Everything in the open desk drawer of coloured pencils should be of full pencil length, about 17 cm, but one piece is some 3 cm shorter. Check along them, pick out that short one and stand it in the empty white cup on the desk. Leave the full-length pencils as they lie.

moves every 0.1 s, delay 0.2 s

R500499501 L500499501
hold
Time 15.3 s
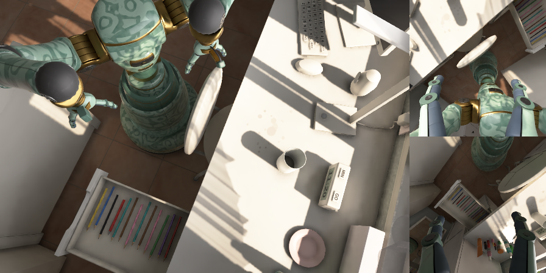C575 R438660306500600500588500547083t500451596i500549597e389648331 L500663340500600500412500453083t500550596i500451597e517647395

hold
hold
L499500502
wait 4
R499501501t500501500i500499500
R498505499t500508499i500489497
R497510496t500512496i500488496
R495520490500502500500t500511494i500489493e492513486
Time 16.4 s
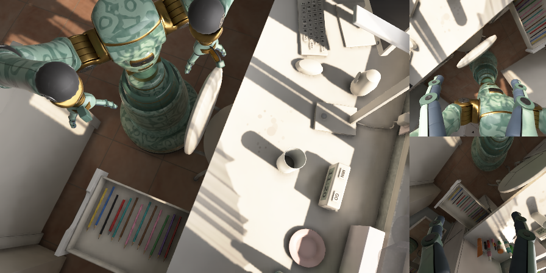C575 R437661306500600500588500547083t500451596i500549597e389649331 L500663341500600500412500453083t500550596i500451597e517647395

R493530485500504500500t500510492i500488490
R491538480501507500500t500513491i500489491
R490543478501508500500t500511493i500490494e487525482
R491546478500508500500t500508496i500490497
R491546478500508500500t500509498i500490499
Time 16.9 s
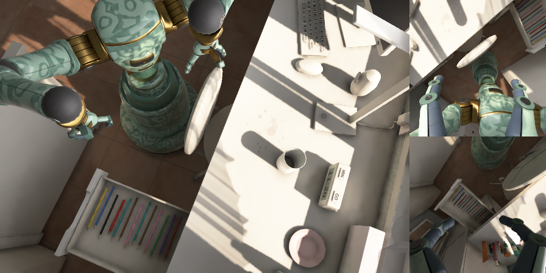C575 R435674298500600501591500541049t500468589i500529588e383656325 L500663340500600500412500453083t500550596i500451597e517647395

R491545479501509500500t500512499i500496499
R491546480501509500500t500516495i500490495
R491547480501509500500t500501500i500497499
R491547480501510500500t500503498i500488495
R492546481501510500500t500507496i500482489
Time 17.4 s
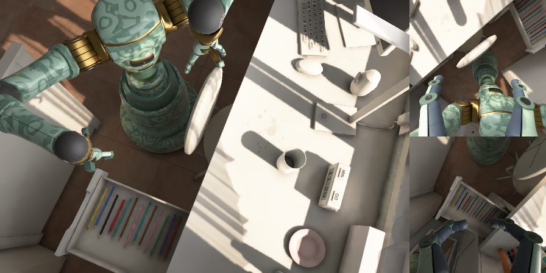C575 R430700286500600503597499526021t500486583i500518584e377669317 L500663340500600500412500453083t500550596i500451597e517647395

R492547482500510500500t500498501i500498501
R493548483500511500500t500496503i500507505e500524490
R493548484501511500500i500512508e503525489
R493548485501511500500e506521490
R494548486501512500500
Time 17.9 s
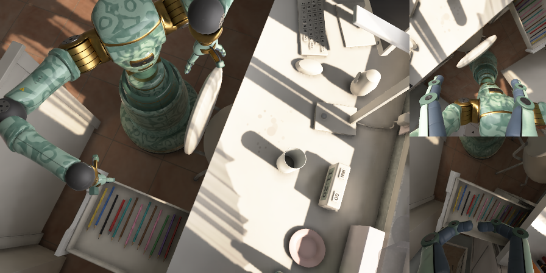C575 R426726275500600504600499507009t500487583i500507581e375681312 L500663340500600500412500453083t500550596i500451597e517647395

R495548487501512500500e509524490
R495550488501513500500
R496550491501514500500
R497549493501514500500
R498542496501512500500
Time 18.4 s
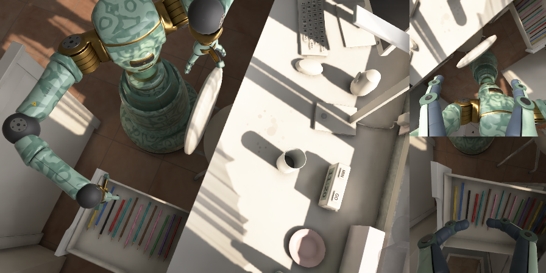C575 R422754267502600507599499484019t500485584i500515585e379694307 L500663340500600500412500453083t500550596i500451597e517647395

R499532498501509500500
R499521500500505500500
R500512501500502500500
R500505501500501500500
hold
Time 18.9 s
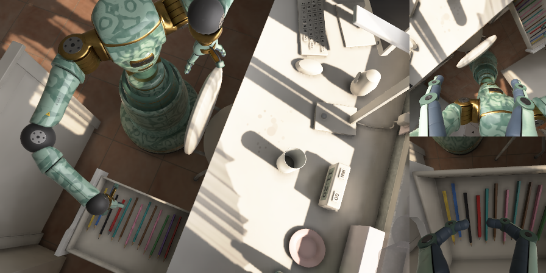C575 R421775264503600508594500465019t500485584i500515585e384704305 L500663340500600500412500453083t500550596i500451597e517647395

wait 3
R500498502
hold
R500498502
hold
hold
R500504501t500505500i500495500
R500511501t500506498i500493497
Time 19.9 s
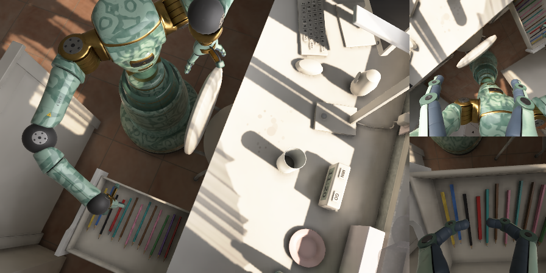C575 R421776264503600508593500464019t500485584i500515585e384705305 L500663340500600500412500453083t500550596i500451597e517647395

R501519501t500504500i500495500e510510498
R501526501499500499500t500505497i500492495e513513497
R501529501t500500501i500500501
R500528501t500502498i500494497
R500523501t500498502i500503503
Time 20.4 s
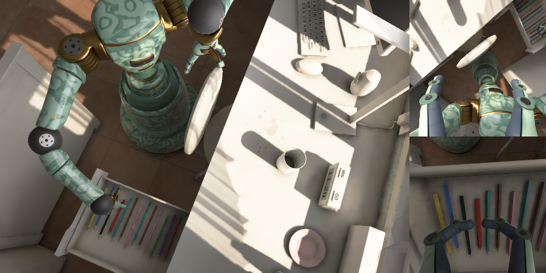C575 R422785264503600508593500464007t500491583i500509584e387708304 L500663340500600500412500453083t500550596i500451597e517647395

R500518501
R500512501i500504502
R500506501
R500502501
hold
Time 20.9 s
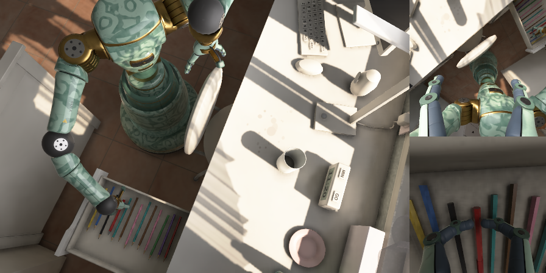C575 R422796264504600508593499464007t500490584i500508585e392717304 L500663340500600500412500453083t500550596i500451597e517647395

hold
R500499502500501501500t500506500i500495500
R500500503
Ri500495500
Rt500501498i500497498
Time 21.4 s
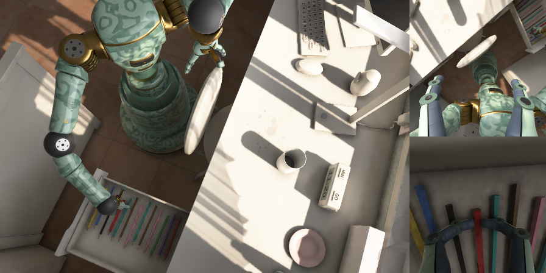C575 R422798264503600508593500464006t500492585i500509585e392717304 L500663340500600500412500453083t500550596i500451597e517647395

Rt500502497i500495497
hold
R501499504i500496498
R502499507
R504499510
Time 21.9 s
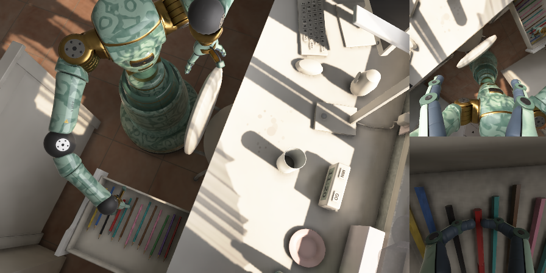C575 R422798264503600508593500463006t500492584i500508585e392717304 L500663340500600500412500453083t500550596i500451597e517647395

R505500514
R505500516
R505499515
R504499512
R503500508
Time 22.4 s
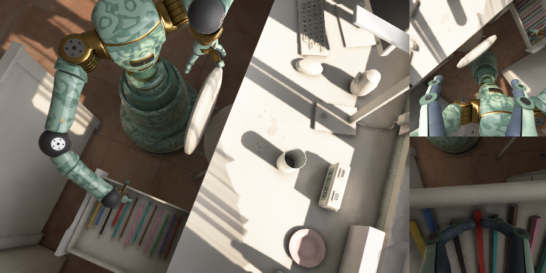C575 R424798270503600508593500464005t500492584i500508584e390715304 L500663341500600500412500453083t500550596i500451597e517647395

hold
R501500503
hold
hold
Rt500501500i500497499
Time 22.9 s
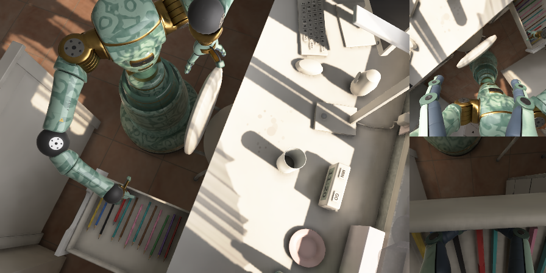C575 R425798273503600508593500464005t500493584i500508584e389714304 L500663340500600500412500453083t500550596i500451597e517647395

R500501501i500499500
R500502502t500499500i500501500
R500503503501499500500t500497500i500503500
R500504502t500496500i500504500
R500503502
hold
Rt500499500
